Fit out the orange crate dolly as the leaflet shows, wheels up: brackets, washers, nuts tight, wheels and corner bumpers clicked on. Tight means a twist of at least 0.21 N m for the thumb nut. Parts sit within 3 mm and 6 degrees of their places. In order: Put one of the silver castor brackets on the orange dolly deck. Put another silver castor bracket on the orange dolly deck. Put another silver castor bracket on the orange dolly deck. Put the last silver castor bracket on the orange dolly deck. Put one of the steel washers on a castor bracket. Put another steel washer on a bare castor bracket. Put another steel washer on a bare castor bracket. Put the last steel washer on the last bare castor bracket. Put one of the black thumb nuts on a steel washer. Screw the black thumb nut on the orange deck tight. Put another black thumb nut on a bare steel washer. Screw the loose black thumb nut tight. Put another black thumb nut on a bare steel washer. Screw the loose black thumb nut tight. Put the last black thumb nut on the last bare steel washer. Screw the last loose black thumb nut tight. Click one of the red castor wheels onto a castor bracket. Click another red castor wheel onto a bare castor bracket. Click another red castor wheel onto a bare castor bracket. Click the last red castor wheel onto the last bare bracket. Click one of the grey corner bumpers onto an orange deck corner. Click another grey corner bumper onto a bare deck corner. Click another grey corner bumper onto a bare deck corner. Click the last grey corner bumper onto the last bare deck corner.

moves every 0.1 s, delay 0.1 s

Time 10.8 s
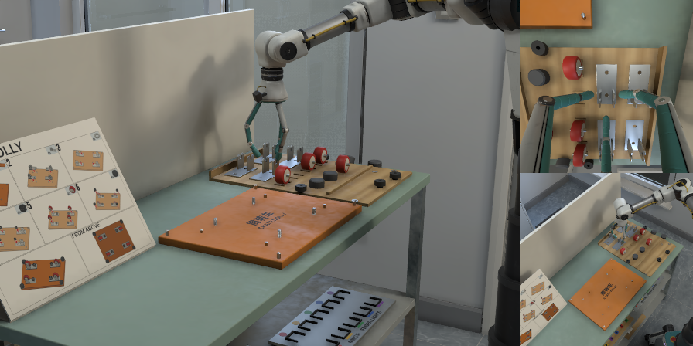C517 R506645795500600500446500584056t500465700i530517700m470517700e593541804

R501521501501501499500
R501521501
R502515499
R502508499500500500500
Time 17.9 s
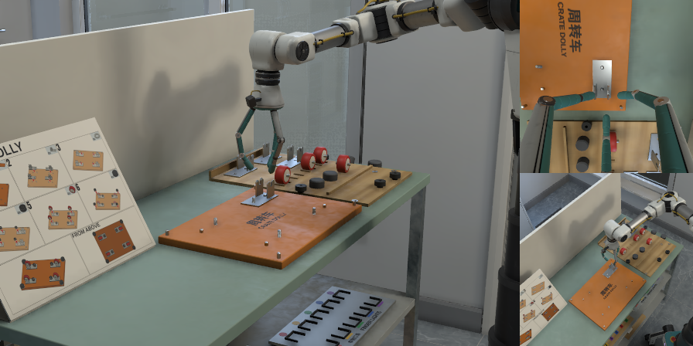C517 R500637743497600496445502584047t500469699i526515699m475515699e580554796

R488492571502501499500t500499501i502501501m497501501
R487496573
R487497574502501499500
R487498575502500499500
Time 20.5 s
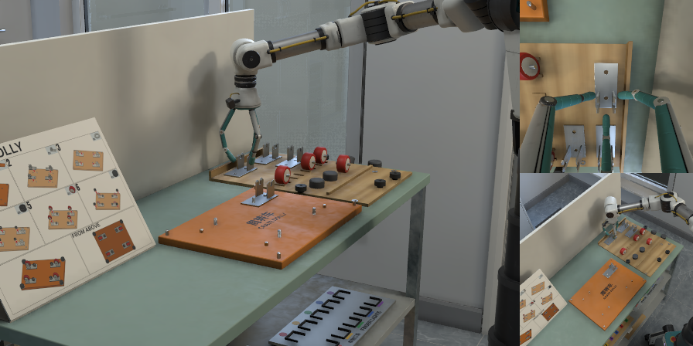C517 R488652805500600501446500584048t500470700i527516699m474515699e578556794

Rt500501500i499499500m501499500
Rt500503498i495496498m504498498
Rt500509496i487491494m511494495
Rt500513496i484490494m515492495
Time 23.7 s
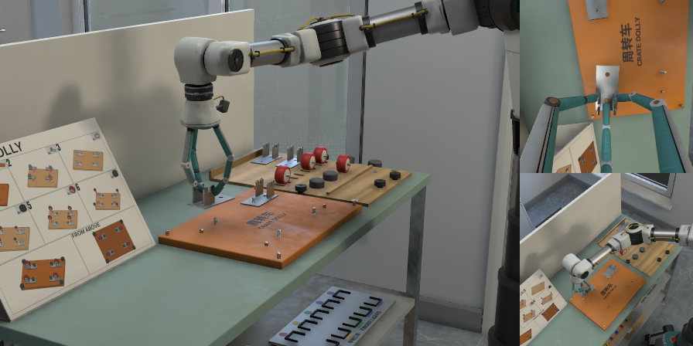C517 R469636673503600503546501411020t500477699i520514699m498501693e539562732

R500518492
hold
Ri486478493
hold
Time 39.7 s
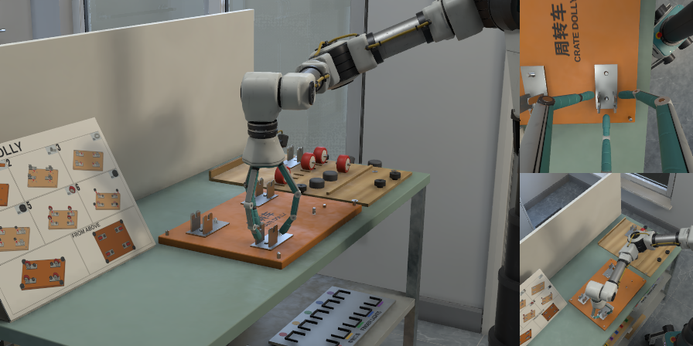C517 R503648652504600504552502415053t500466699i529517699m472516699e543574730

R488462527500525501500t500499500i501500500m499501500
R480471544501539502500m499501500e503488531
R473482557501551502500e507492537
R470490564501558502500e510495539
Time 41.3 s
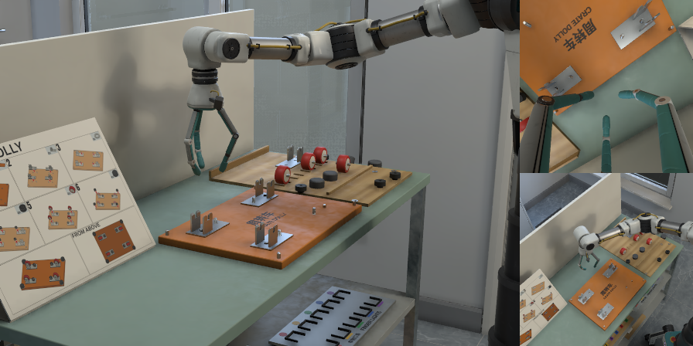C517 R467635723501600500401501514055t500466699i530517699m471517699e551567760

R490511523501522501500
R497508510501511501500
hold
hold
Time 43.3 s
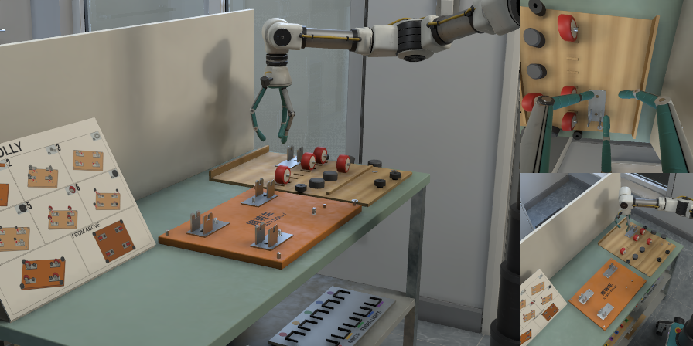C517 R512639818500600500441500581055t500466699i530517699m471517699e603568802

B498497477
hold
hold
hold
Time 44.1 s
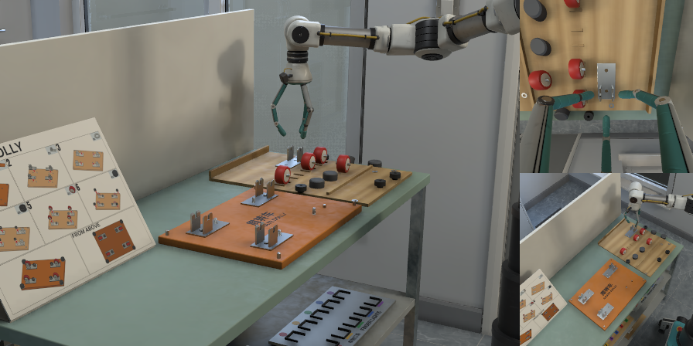C517 R523638829500600500447500585055t500466699i530517699m471517699e614568806

hold
R501499499
R501505498
R500512497
R500517497
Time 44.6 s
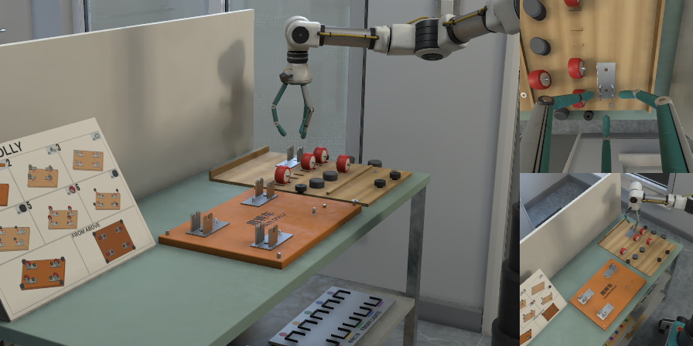C517 R523639829500600500447500585055t500466699i530517699m471517699e614568806

R500516497
R501511498
hold
hold
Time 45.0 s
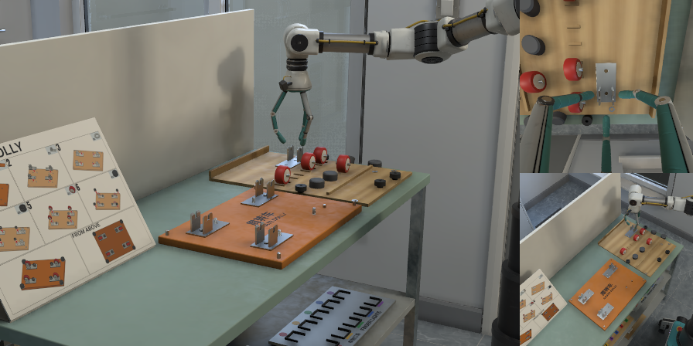C517 R523645829500600500447500585055t500466699i530517699m471517699e613570805

hold
hold
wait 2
R501507498500499500500
R500515497
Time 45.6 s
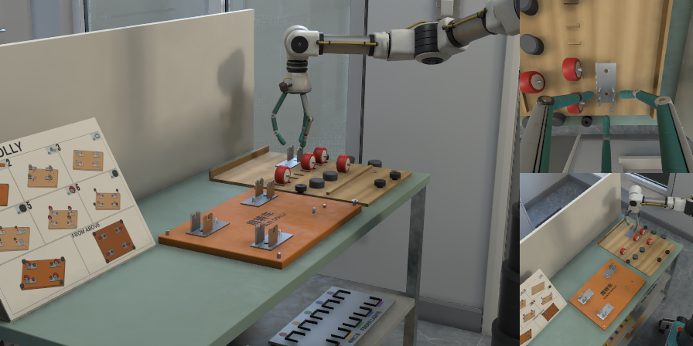C517 R523645828500600500447500585055t500466699i530517699m471517699e613570805

R500522497
R500521498500499500500
R501515499
Rt500502500i498499500m502499500
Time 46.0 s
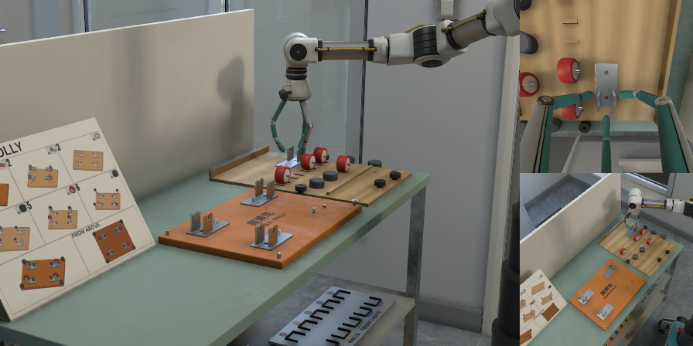C517 R523651828500600500446500584055t500466699i530517699m471517699e612573803

Rt500508500i493496500m507496500
Rt500511500i490495500m510494500
Rt500511500i490495500m510494500
Rt500502499i497499499m503499499
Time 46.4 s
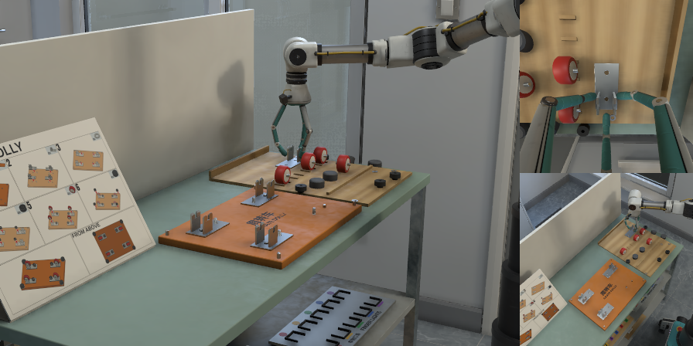C517 R523653828500600500446500584041t500473699i524513699m477513699e612573803

Rt500506498i491493497m507496497
Rt500512496i483487494m513492495
Rt500515495i482486493m515491494
Rt500517495i481485493m512493496
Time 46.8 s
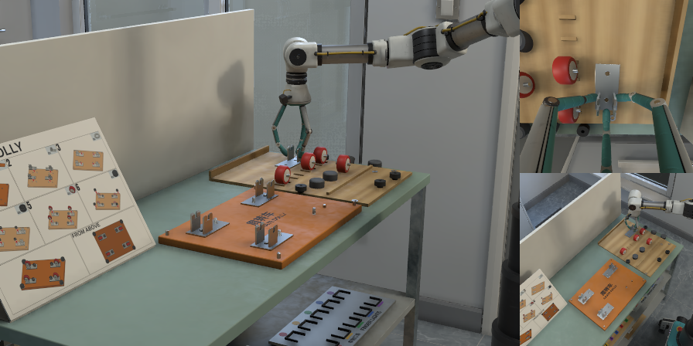C517 R523653828500600500446500584029t500476699i520514699m488507696e612573803

Rt500517496i484482493
R501495498i486479493
R501485498i487477493
R501473497
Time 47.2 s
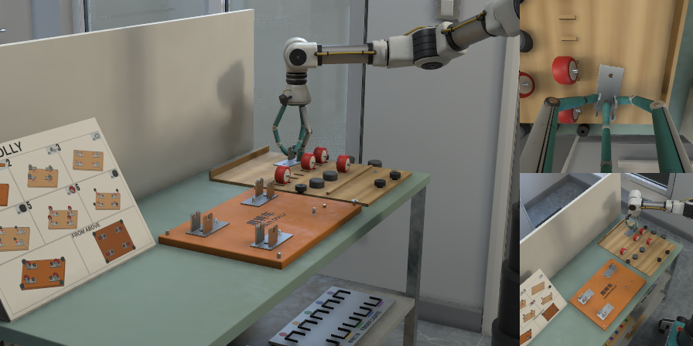C517 R523653828500600500446500584018t500478698i516517698m499500692e612573803

R502460491i488476493
R503454480499500500500
R505459462e511491510
R507470445499500501500
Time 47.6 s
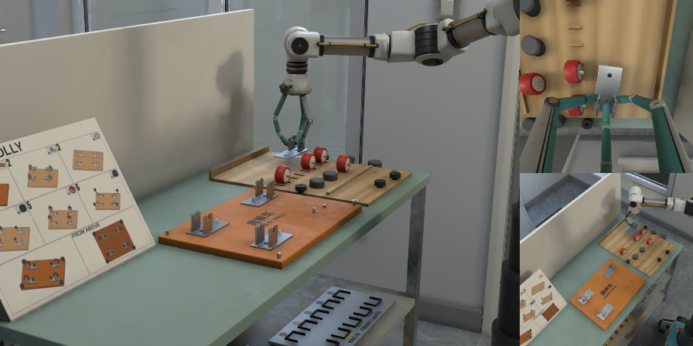C517 R523644826500600500446500584018t500477699i517515699m500500692e614571805

R509483432
R510491425498500501500
R510495422i488476493
R510497422
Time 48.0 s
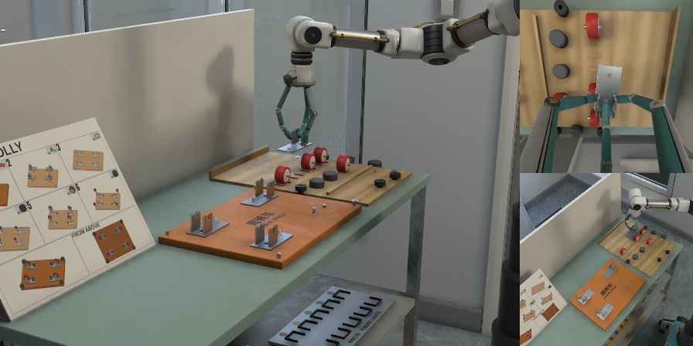C517 R526637807499600499446500584018t500477699i517515699m500500692e619572807

R510498421498500500500
R510498422498500500500
R510498421498500501500e494514489
R510498422498500501500
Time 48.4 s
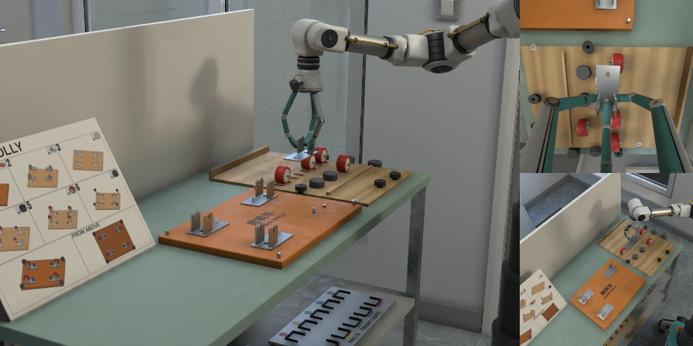C517 R529637782498600498446501584019t500477699i519514699m500500692e619577805

R511498421
R510498421498500500500
R509498421498500501500e482510482
R510498422498500501500e480504484
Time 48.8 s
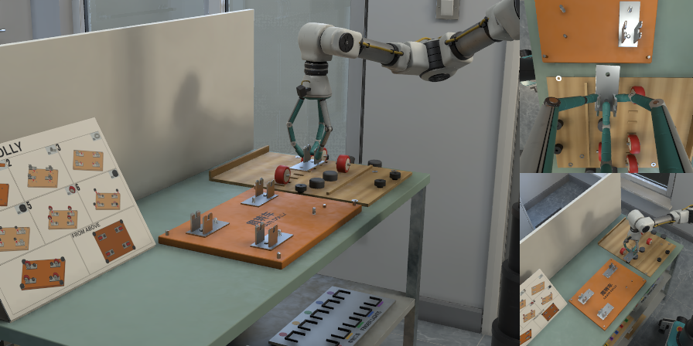C517 R533637755498600496446502584019t500477699i520514699m500500692e613583798

R510498422498500501500e478504481
R510499423498500501500e475502480
R509504427e476501480
R508509436498500500500e480504480
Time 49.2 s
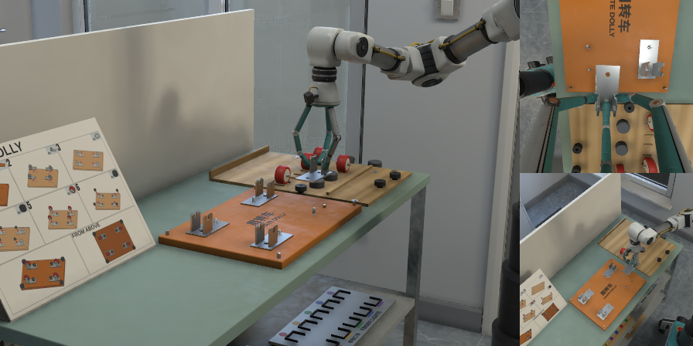C517 R536637733497600495446503584019t500477699i520514699m500500692e608584793

R506517455
R505521473
R503517488
hold
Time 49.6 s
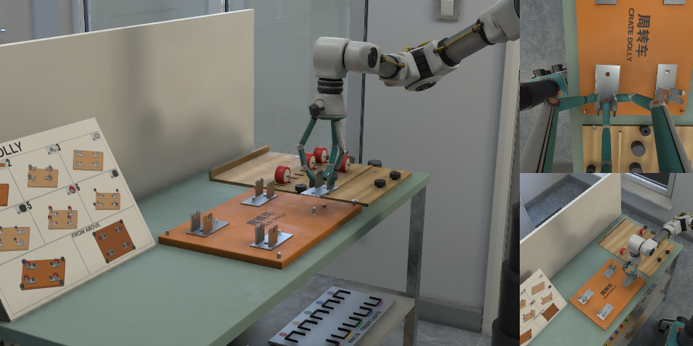C517 R538641716497600493446504584019t500477699i520514699m500500692e602586786

hold
R501500499500500501500
R501499499
hold
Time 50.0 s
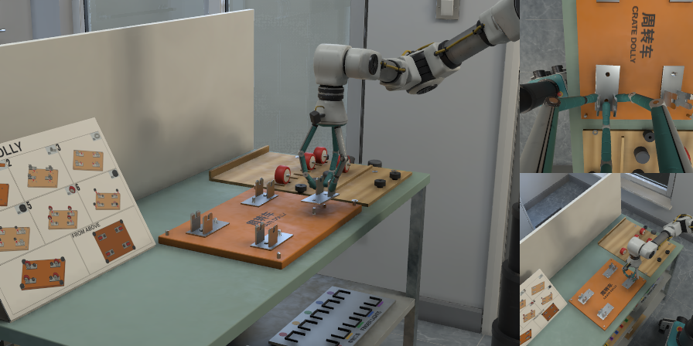C517 R538644715497600493446504584019t500477699i520514699m500500692e603587786

hold
R500500498501498500500
R499502497502496500500
R499502497502496501500
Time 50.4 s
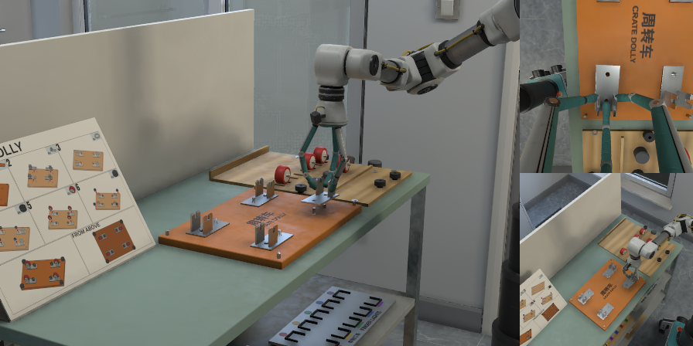C517 R538644716496600493445503584019t500477699i520514699m500500692e603587786

R499501498502497501500
R500503499
R500505499
R501508499t499516495i487477492
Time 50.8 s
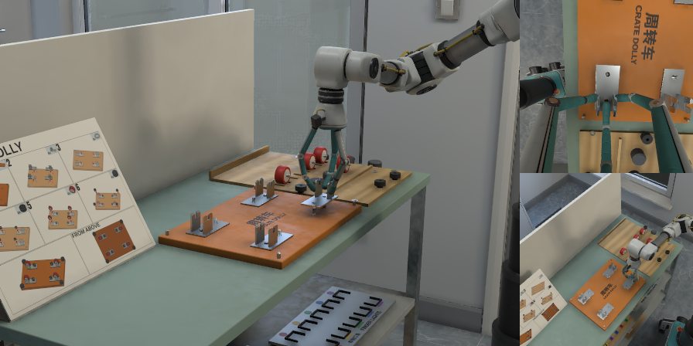C517 R537646715496600495443502582019t500477699i520514699m500500692e602587785

R501510499
R501511499
R501512499
R500509498
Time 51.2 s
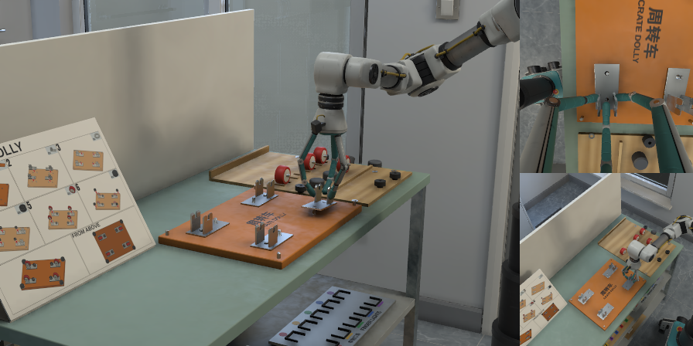C517 R538649716496600495443501582019t500478698i521514699m500500692e603589785

hold
hold
hold
R501499499
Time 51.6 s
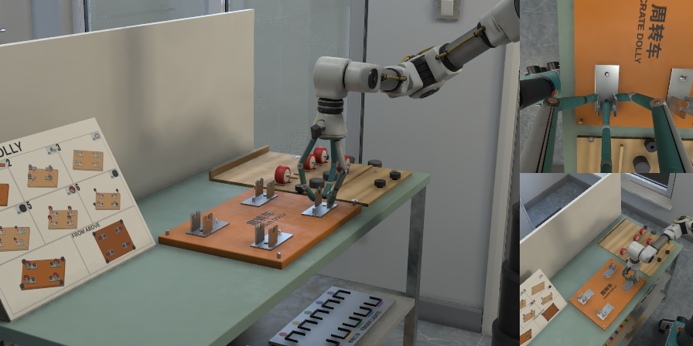C517 R537651715496600495443502582019t500477698i521513699m500500692e603590784

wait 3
Rt500508498i492489497
Rt500499500i499500500
Ri501500500m499501500
Rt500499500i502500500m498501500
Rt500499500i502500500m497501500
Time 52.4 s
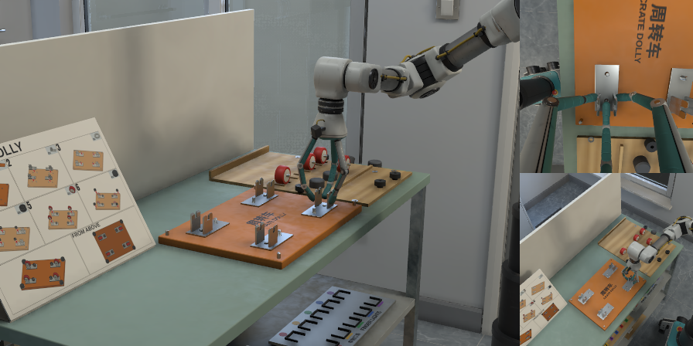C517 R538651715496600495443501582022t500475699i522515699m499500692e604590784

Rt500498500i502501500m497502501
Rt500490500i507504500m485509504
Ri507503500m479513506
Rt500495501i504501500m480511505
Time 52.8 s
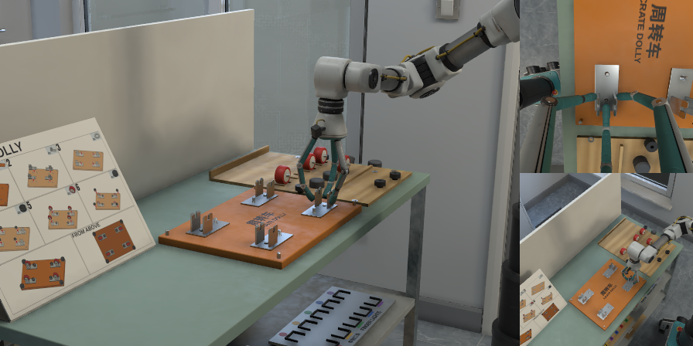C517 R537651715496600495443501582032t500470699i525516699m493504694e604590784

Rt500501501i500499500m488507503
R501493498
R501480498m497502501
R503466503500499500500
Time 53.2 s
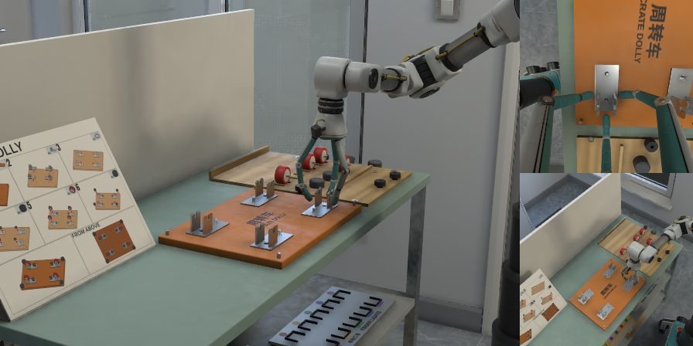C517 R538651715496600495443501582053t500466700i529517699m473516699e603590784

R507456510500496500500e498480515
R516458524501492499500t500506500i495497500m505497500e508476527
R525466539501487500500t500512500i490494500m510494500
R535479553502483499500t500512500i490494500m511494500
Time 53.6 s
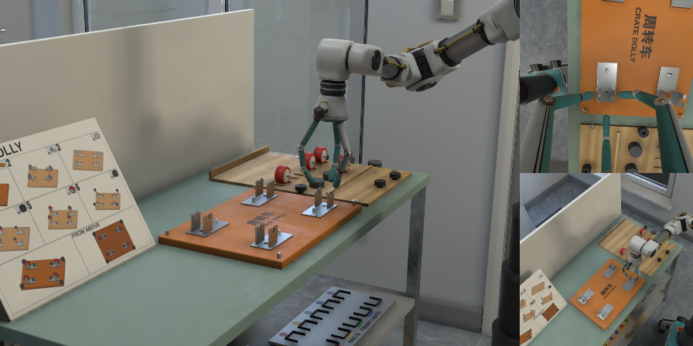C517 R539639718496600495440501580051t500468700i528516699m472516700e603585788

R539488562502480500500t500512500i490494500m511494500
R542495565502479499500t500503499i497498499m503498499
R543497566502478499500t500508498i490494497m510494497
R543498566502478499500t500504500i497498500m503498500
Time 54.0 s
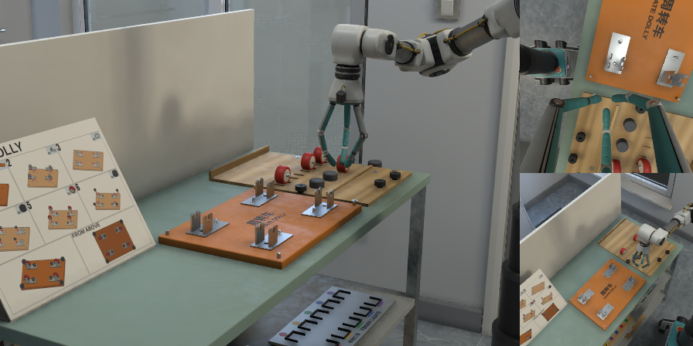C517 R550635737496600496425500566022t500483699i516509699m485509700e617578803

R543499566502478499500t500503501i498499501
R543499566502478499500t500501500i498499500m503499500
R543499566502478499500t500509497i488493496m513493496
R543498566502478499500t500499500i500500501m499501500
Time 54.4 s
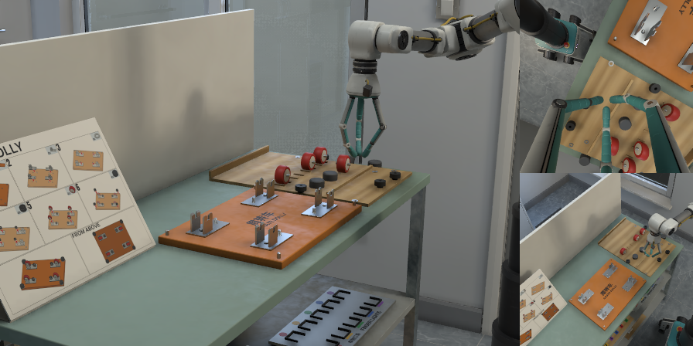C517 R563635759498600497411499546013t500487699i512507699m489506699e637568816

R543498566502478499500
R543499566502478499500t500495502
R543501566502478499500
R540506563501479499500
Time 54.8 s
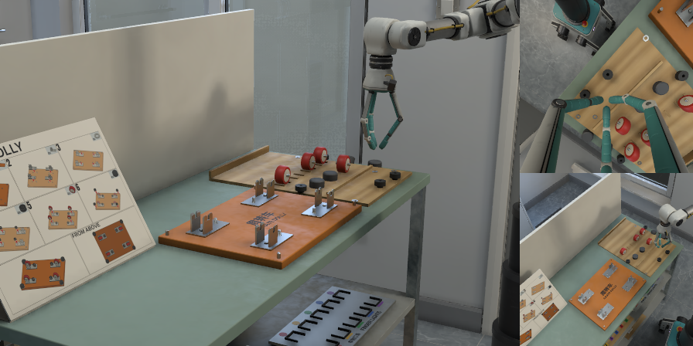C517 R578635784499600499402499520013t500486699i511506700m489507699e663550824

R536513557501481499500
R529523545501485499500
R521533533501489500500
R514538520501493500500
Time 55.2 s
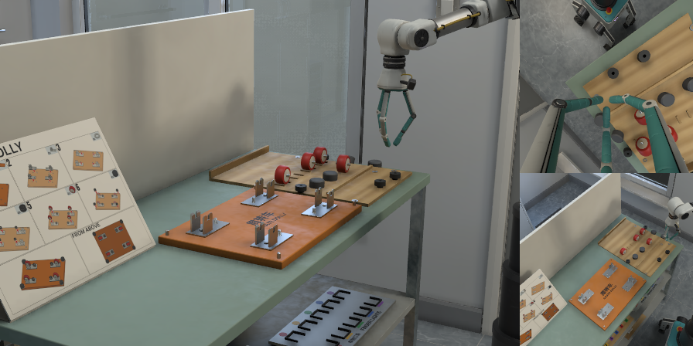C517 R588639800500600499400500502014t500486700i511506700m489507699e673541824

R508538510
R504529503
R501517500
R501507498
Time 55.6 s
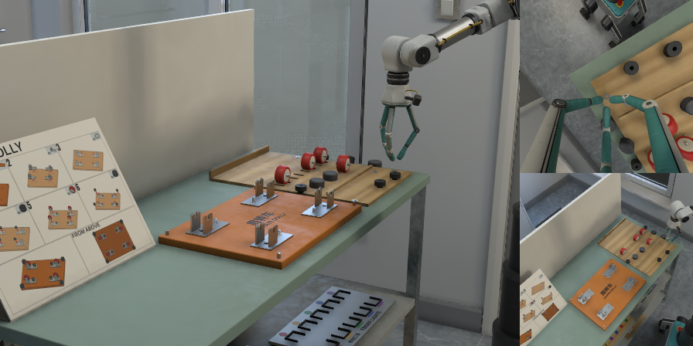C517 R591650806500600500400500496014t500486700i511506700m489507699e674542824

hold
hold
hold
hold
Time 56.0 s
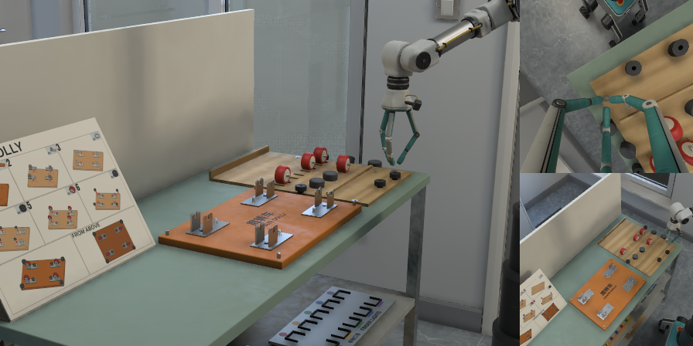C517 R591653806500600500400500496014t500486700i511506700m489507699e674543824

hold
R501500499
R501502498
R501504498
R501505498
R500505499
R500506499
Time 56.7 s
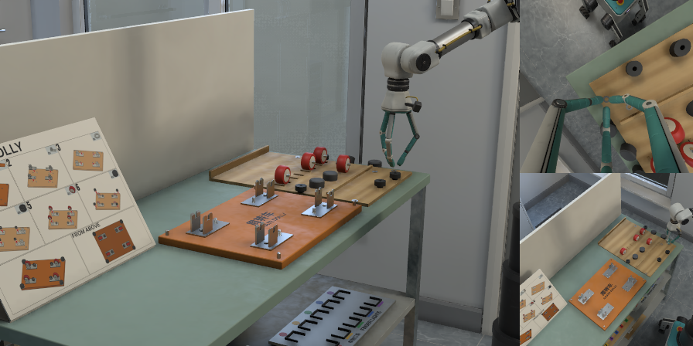C517 R591654806500600500400500496014t500486700i511506700m489507699e673544824

R500506499
R501507498
R501506498
R501506498
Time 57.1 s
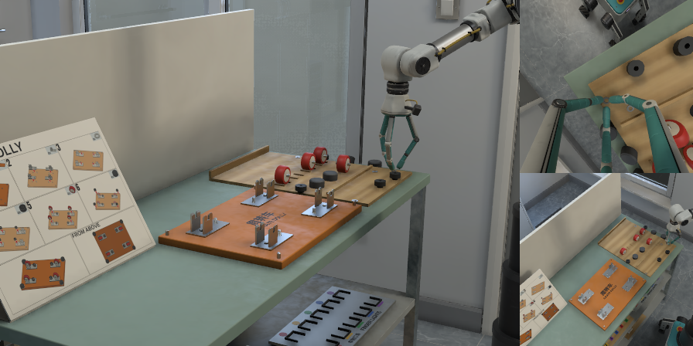C517 R591656806500600500400500496014t500486700i511506700m489507699e673545824

R501506499
R501499499
hold
Ri501501500
